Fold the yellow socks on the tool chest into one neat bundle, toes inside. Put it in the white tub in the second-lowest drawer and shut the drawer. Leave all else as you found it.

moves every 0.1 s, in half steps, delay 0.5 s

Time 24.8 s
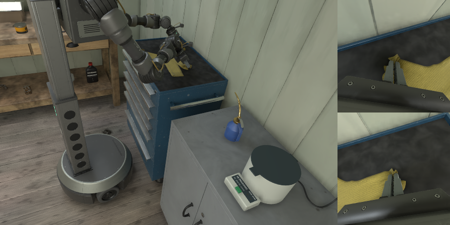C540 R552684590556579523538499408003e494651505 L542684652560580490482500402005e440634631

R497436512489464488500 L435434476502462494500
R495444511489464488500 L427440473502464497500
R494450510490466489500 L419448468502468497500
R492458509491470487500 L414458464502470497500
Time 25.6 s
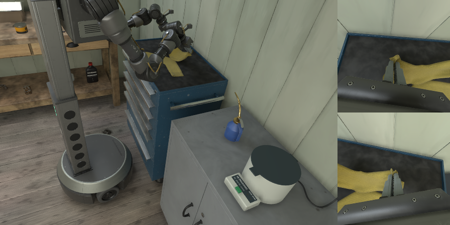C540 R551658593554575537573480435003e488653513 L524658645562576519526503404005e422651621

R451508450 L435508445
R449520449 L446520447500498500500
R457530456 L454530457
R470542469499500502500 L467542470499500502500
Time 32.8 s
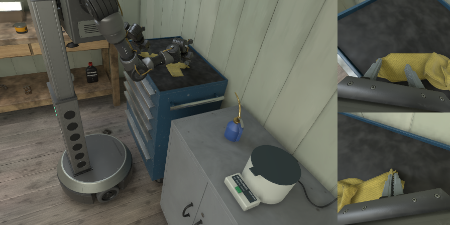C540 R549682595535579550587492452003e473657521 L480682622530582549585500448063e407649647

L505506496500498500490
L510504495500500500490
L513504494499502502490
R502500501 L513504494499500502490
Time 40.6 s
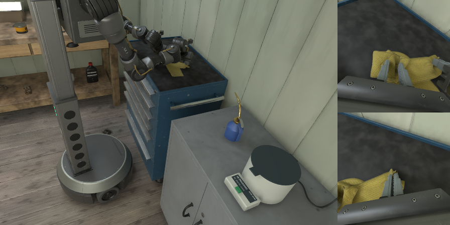C540 R549682595535579550587492452003e473657521 L513677606538575555583500444025e436639629

L447442535
L432464544
L438482541
L457490530
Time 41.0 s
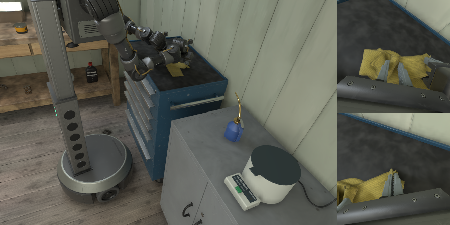C540 R550682595535579550587492452003e473657521 L520676602537575555583500444025e440637623

L479496515
L492500505
hold
hold
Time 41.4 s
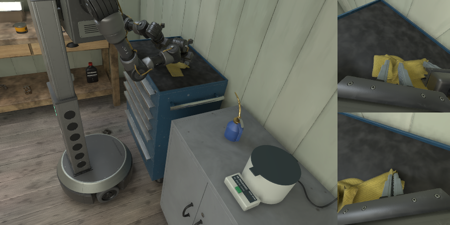C540 R549682595535579550588492452003e473657521 L512665607538575555583499444025e436638630

hold
R493492503500502500500 L490500512500502500503
R487484506 L478498527499502502507
R479472510502502501500 L462498549499504502500
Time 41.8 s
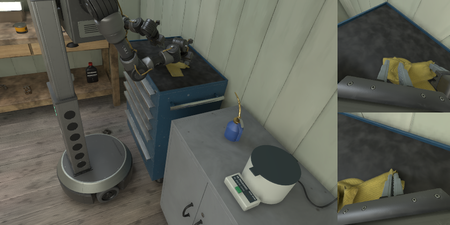C540 R550682595535579550587492452003e473657521 L506664611538575555583500444025e432639635

R473462513 L449498565499506502506
R467456515501502503500 L443498575498508503500
R467460515501502503500 L446498570496506502500
R479474510 L464498546497504501500
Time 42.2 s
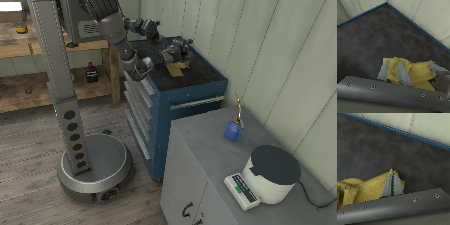C540 R549681595535579550587492452003e473657521 L506664611538575555582500443028e432639636

Re508498498
R498498499 L497498505502500501505
R489490502 L484500525501502503500
R474480512502502501500 L465498549499504502500
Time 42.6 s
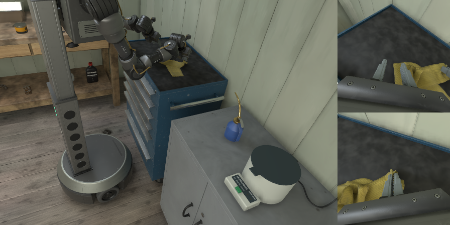C540 R545675597535579550587493451003e470657525 L497664622539576553580500440038e421642645

R472480515502502501500e498500506 L463498548
R482488510e509498501
R496496502e512496500 L493500507500502500505
R491496504501500503500e500498504 L485500519501504503500
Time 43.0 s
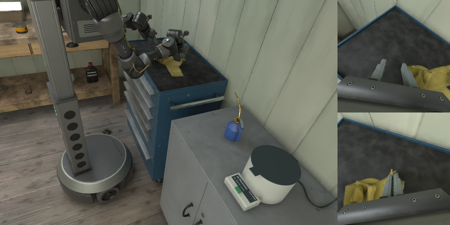C540 R542671599535579550586493450003e470656526 L492663629540577551579500439043e414644649

R471490512501502503500 L466498547498506503505
R447484523502504504500 L446496570498506503500
R436486530 L436496578497506501500
R439496530502502501500 L439498575497506501500
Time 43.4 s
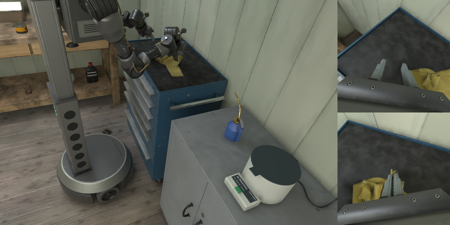C540 R537668601535579550586494449003e470656526 L486663636540577549578500437043e406645653

R448506522502502501500 L449498565499506502504
R455514519503504502500 L459498557499506502500
R454520521504502505500 L461498554499504502500
R452528524502502504500 L458498556499504502500
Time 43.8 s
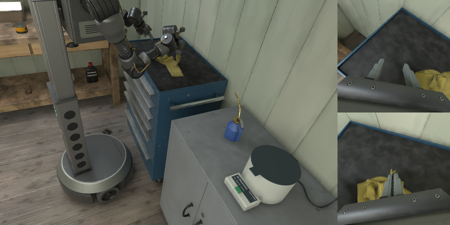C540 R533667603535579550585496448003e469656527 L482663643540579547576501435053e397647655

R448532526 L458498556499504502500
R454530521502502501500 L462498549499504502500
R465526514502502501521 L472498537501504503500
R480516506 L485498519
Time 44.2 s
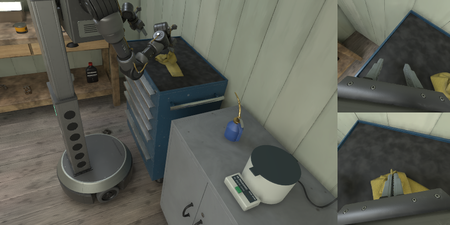C540 R522667608535579550584497446003e469658522 L471662657542580544573500431057e381650655

R492508502 L495500508
hold
R498500503
R490502508
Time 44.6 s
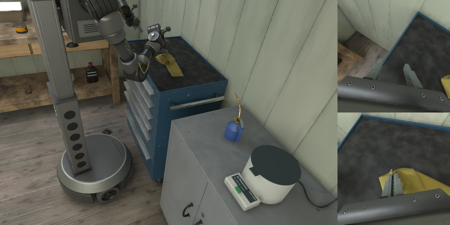C540 R512673613535579551583499445003e475658516 L463662667542581541571499429057e373655647

R479504515
R467506522
R462502526
R471476520
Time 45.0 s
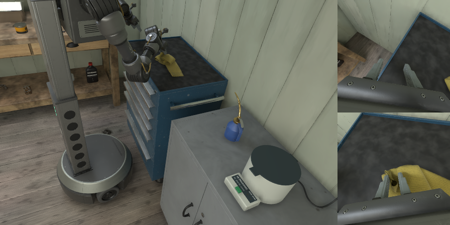C540 R510675613535579551583499444024e477657515 L461662670542581541570501428057e372656645

R491446504502502501505
R518438469501510503500
R540454433499520502511
R557478406499530502500
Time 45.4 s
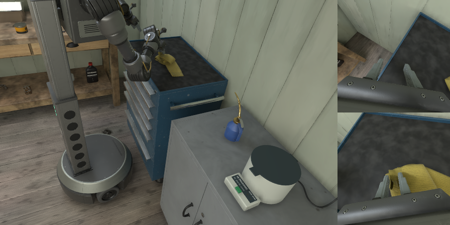C540 R506676616535579551583499444024e479656516 L461662670542581541570501428057e372656646

R565496394499536502505
R566510392498536503500e513510435
R563516393496536502503e513508435
R560522394496536502500
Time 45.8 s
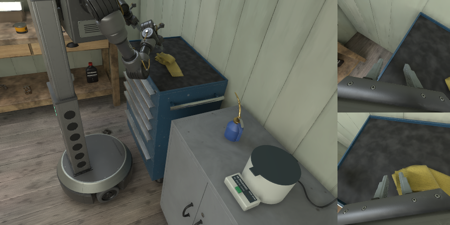C540 R505667615536579550581500441035e474657519 L461662670542581541570501428057e372656646

R560526394497536501500
R559530395499534502500
R558532401498532503503
R545526422498526503500
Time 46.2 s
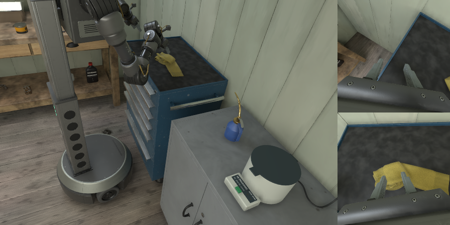C540 R515666597544580541567501426040e475659509 L461662670542581541570501428057e372656646

R531518447497518501500
R514508474498510499500 L499500502
hold
hold
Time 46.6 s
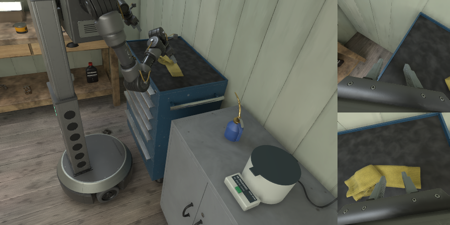C540 R527671577551581529548500412043e478660495 L461662670542581541570501428057e372656646

R500500500
hold
R500508500
R500522504
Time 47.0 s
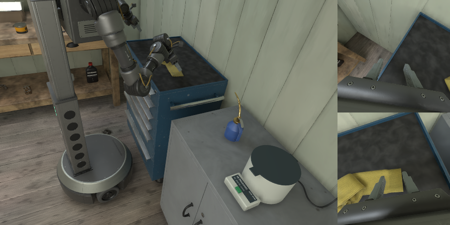C540 R534675565554582521536500407046e479659487 L461662670542581541570501428057e372656646

R500534504
R501536506
R500532504
R498524503
R497518501
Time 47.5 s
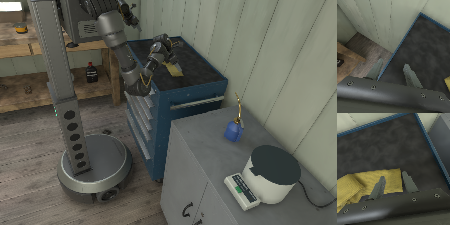C540 R534675565554582520536500407046e480659486 L461662670542581541570501428057e372656646

R500510500
R500508500
hold
R499506502500500500490
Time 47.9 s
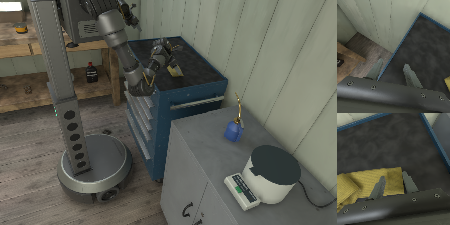C540 R534682566554582520536500407046e485656482 L461662670542581541570501428057e372656646

R498506506
R495506511499500502490
R496506514
R494506513501500503490
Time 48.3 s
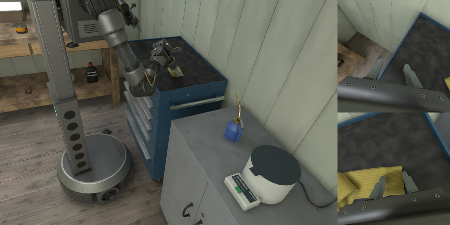C540 R534684566554582520536500407046e486656482 L461662670542581541570501428057e372656646

R494506513502500501490
R493506515500500500490
R495506516500500500490
R496506514499500502490
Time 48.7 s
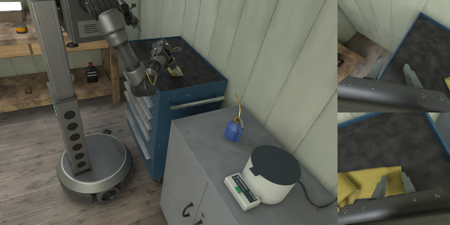C540 R533684567554581520536500407036e487655482 L461662670542581541570501428057e372656646

R496506510501500503492
R498504506499500502492
hold
hold
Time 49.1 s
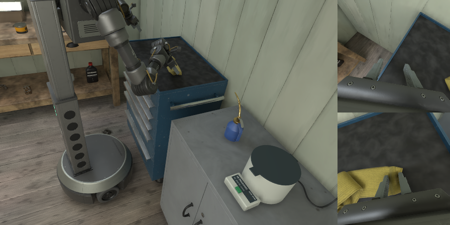C540 R532684570554581521536500407026e488655484 L461662670542581541570501428057e372656646

hold
hold
hold
hold
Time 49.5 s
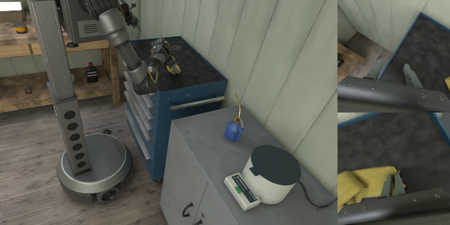C540 R532684571554582520535500406008e489655486 L461662670542581541570501428057e372656646

hold
hold
R500500500
hold
R502500501500500500495
hold
R500502500500500500497
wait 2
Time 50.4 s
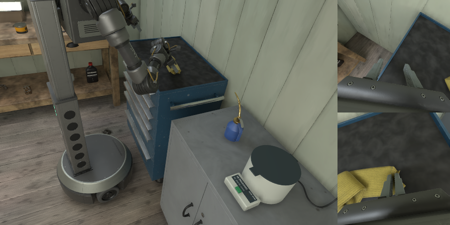C540 R532684571554582520535500406007e489655486 L461662670542581541570501428057e372656646

hold
hold
R500500500500500500490
hold
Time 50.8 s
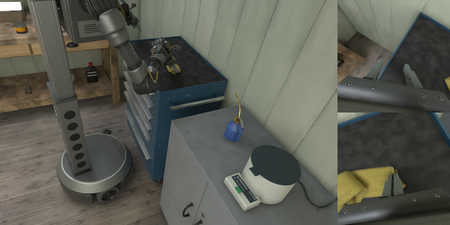C540 R532684572554582520535499406003e489655486 L461662670542581541570501428057e372656646

hold
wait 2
R496490507502498501500
R489476514502494501500
R481452526500490500500
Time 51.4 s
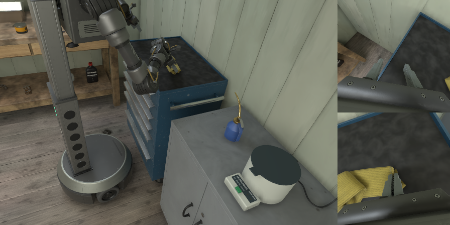C540 R532684572554582520535499406003e489654486 L461662670542581541570501428057e372656646

R476436534501488498500
R469428545501486498500
R462432552501484498500
R457446560502482497500
R453462567502480497500
R452482569502480497500
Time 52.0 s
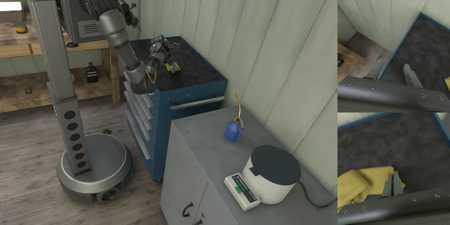C540 R530679574553582522539500408003e486656489 L461662670542581541570501428057e372656646

R452498569501482498500
R456516562501484498500
R460526555503484499500
R463534550503486499500
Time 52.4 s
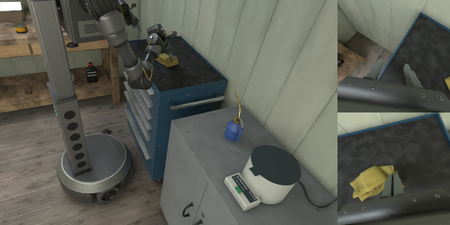C540 R522666585551581530550500413003e482658503 L461662670542581541570501428057e372656646

R465536544502488501500
R472534537500490500500
R477528528500492500521
R487514518
